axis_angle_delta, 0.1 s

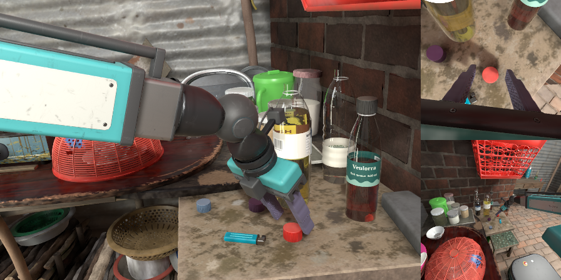R 648 259 683, 39 29 -87, 59 -80 0, 62. Camera 496 -339 1067, 2 94 -33, 100 -5 -9

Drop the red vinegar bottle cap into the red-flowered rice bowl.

position: 0.0 0.0 -1.5; rotation: -0.77 -0.34 0.54 0.1; gripper: 3.2
